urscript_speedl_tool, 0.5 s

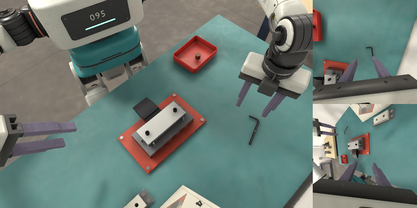R -261 497 204, 60 70 38, -64 71 -30, 60. L 230 543 295, 0 100 0, 87 0 -50, 60. Base. Camera 655, -6 87 50, 100 6 0

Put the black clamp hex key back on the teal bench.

halt
